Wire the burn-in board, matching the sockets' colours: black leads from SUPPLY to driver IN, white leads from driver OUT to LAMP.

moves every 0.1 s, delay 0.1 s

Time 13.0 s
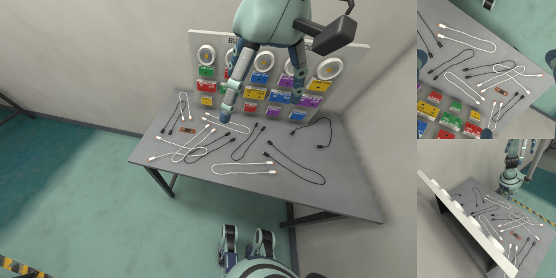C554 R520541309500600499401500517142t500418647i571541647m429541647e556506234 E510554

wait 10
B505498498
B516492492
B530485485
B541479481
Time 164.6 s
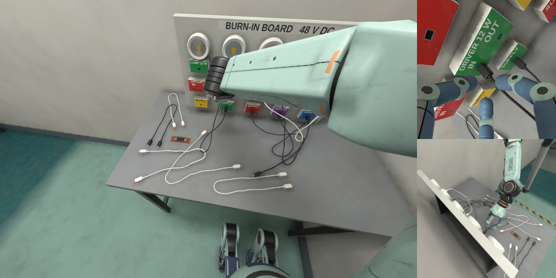C554 R513586372509566574492575434026t500479646i518510646m482510646e546512254 E510554

R499492489503489498500
R501491488506482496500
R501491488508475495500
R501492487508472493500
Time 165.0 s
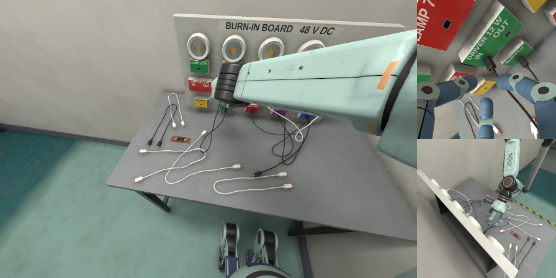C554 R513582367495561579509579440027t500479646i519511646m481510646e550509247 E510554

R501493486508472492500
R501494486508473492500
R502496486507473491500
R502498485506473490500
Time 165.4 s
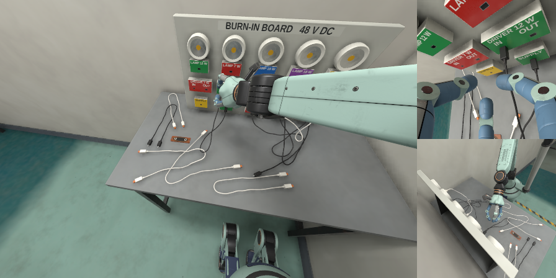C554 R512579361468553579540583460027t500479646i519511647m481510646e555507238 E510554

R502500485505474489500
R502502486504474489500
R503504487504474489500
R504506488503475489500
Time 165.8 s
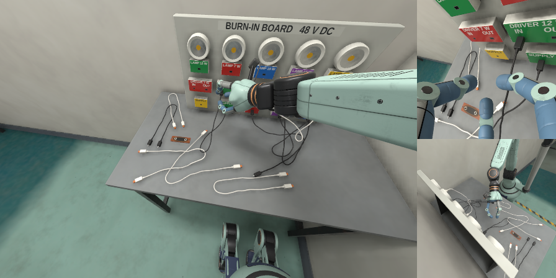C554 R513579355448554565564576488027t500479646i519511647m481510646e555506235 E510554

R504508490502475488500
R504510491501474488500
R504510491501474488500
R504510491501474488500
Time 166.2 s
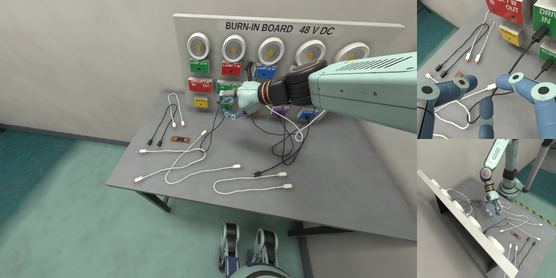C554 R514583349436563545575564518027t500479646i519511647m481510646e555507240 E510554

R504509491501473487500
R503509492500473487500
R503510492500473487500
R503510491500473487500
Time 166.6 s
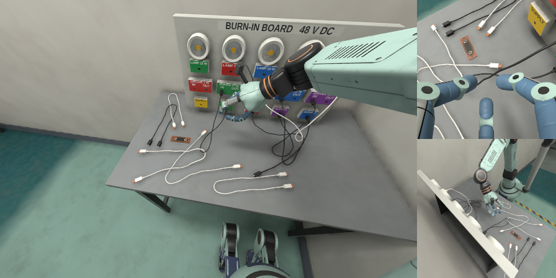C554 R516587345436575519572549549027t500479646i519511647m481510646e555510249 E510554

R503510491500473487500
R502510491499473487500
R502510491499473487500
R502510491499474487500
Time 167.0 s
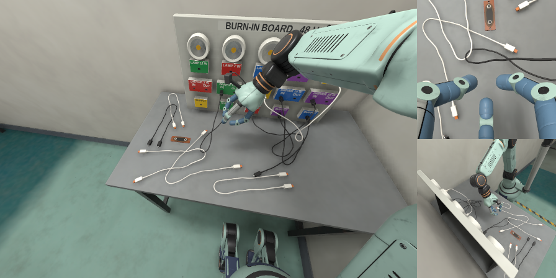C554 R517591340447585497557538573027t500479646i519511647m481510646e554514258 E510554

R501509490499474487500
R501509490498474486500
R502510491498474486500
R502511491498476487500
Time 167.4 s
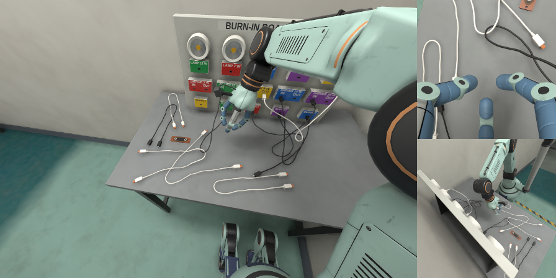C554 R519596335474594477527530592027t500479646i519511647m481510646e550517264 E510554

R501510490497478488500
R501508492497483490500
R501506494498489493500
R501505495
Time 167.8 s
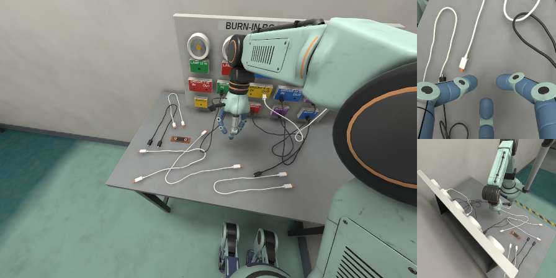C554 R521600331497595470503530595027t500479646i519511647m481510646e546520268 E510554

R501503497499499499500
hold
hold
hold
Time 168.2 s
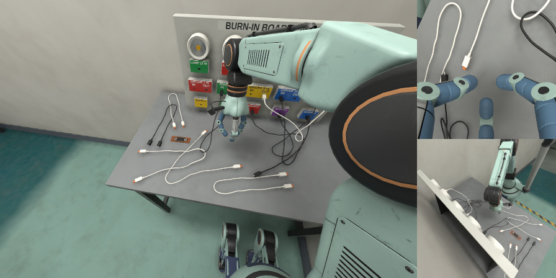C554 R521601330499595468501532595027t500479646i519511647m481510646e545520268 E510554

hold
B500502500
B501505500
B501509500
B501513500
B502516500
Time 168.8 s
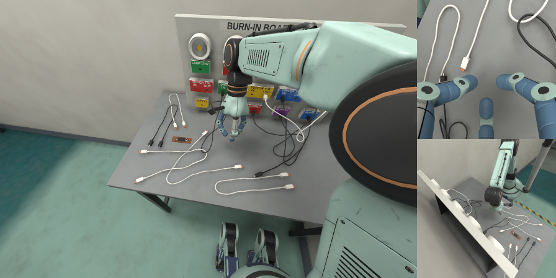C554 R521601330499595469502531595027t500479646i519511647m481510646e544520269 E510554

B502519500
B503522500
B503526500
B503528500
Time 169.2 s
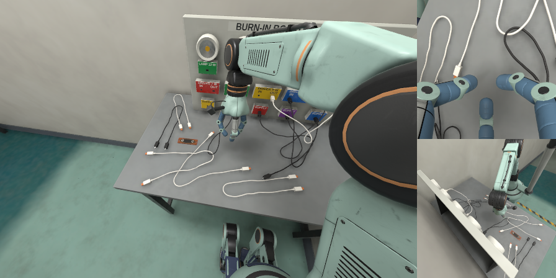C554 R521601330499595469502531595027t500479646i519511647m481510646e545520268 E510554

B503530500
B504532500
B504534500
B504536500
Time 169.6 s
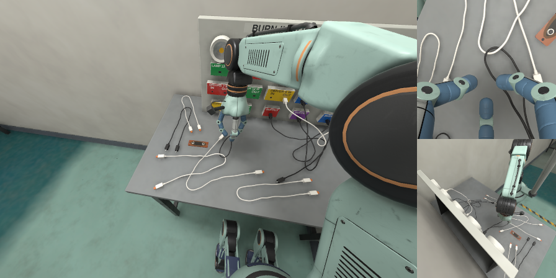C554 R521601330499595469502531595027t500479646i519511647m481510646e545520268 E510554

B504537500
B504538500
B505539500
B505539500
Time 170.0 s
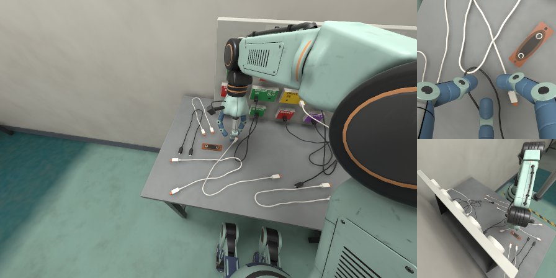C554 R521601330499595468502532595027t500479646i519511647m481510646e545520268 E510554

B504538500
B504537499
R500500499 B504537499
B504535500
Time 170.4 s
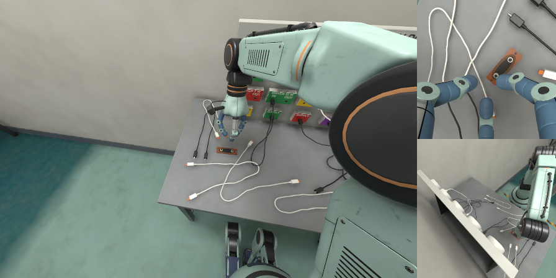C554 R521601330499595469502531595027t500479646i519511647m481510646e545520268 E510554

B504534500
B504532500
B503529500
B503527500
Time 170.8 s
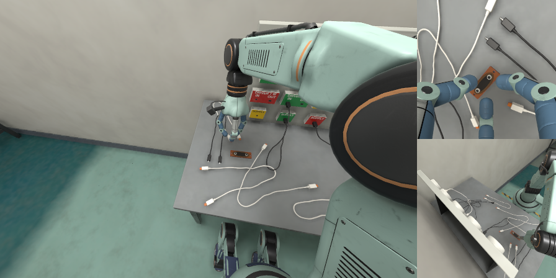C554 R521601330499595468502532595027t500479646i519511647m481510646e545520268 E510554

B503524500
B502521500
B502518500
B502514500
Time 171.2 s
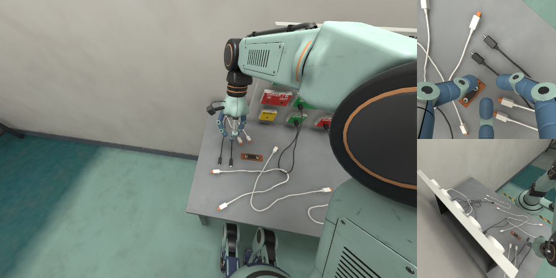C554 R521601330499595468502532595027t500479646i519511647m481510646e544520268 E510554

B501511500
B501507500
B500503500
hold
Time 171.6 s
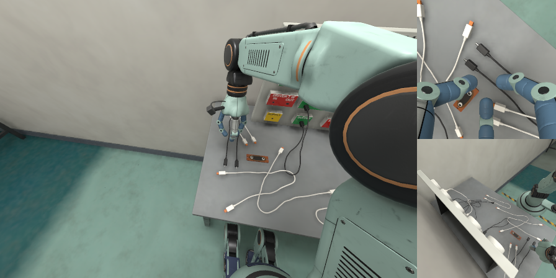C554 R521601330499595468502532595027t500479646i519511647m481510646e545520268 E510554

hold
hold
hold
E490496
E465488
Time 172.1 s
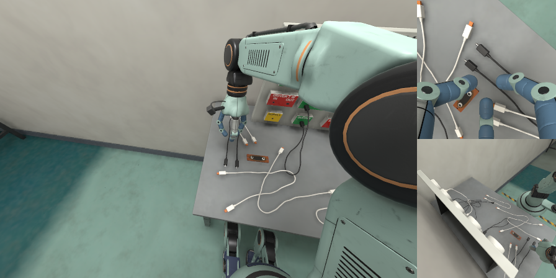C554 R521601330499595468502532595027t500479646i519511647m481510646e545520268 E510554

E432476
E401465
E384459
E384459
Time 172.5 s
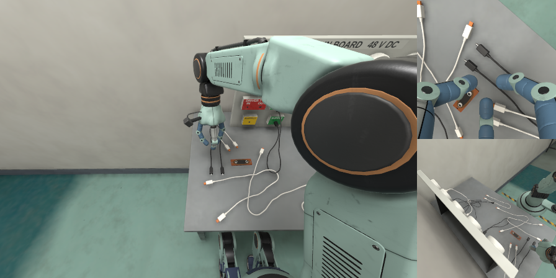C549 R498603331507595469480532593027t500479646i519511647m481510646e536521276 E496549

E402466
E436477
hold
hold
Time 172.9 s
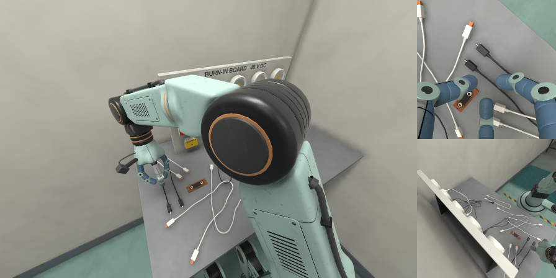C540 R455606318519595475442532575027t500479646i519511647m481510646e513525285 E471540

hold
hold
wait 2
R500501500
R500503499
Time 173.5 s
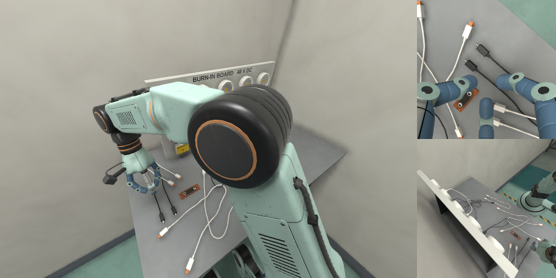C539 R452606316520595476439532572027t500479646i519511647m481510646e511525285 E469539

R500506498
R500508497
R500511497498500498500
R500513497496500496500
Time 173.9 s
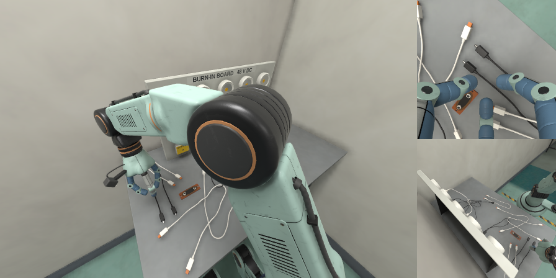C539 R452609315520595476439532572027t500479646i519511647m481510646e510525285 E469539

R500514498492500493500
R500515499489500491500
R500516500487500490500
R500516499486500489500
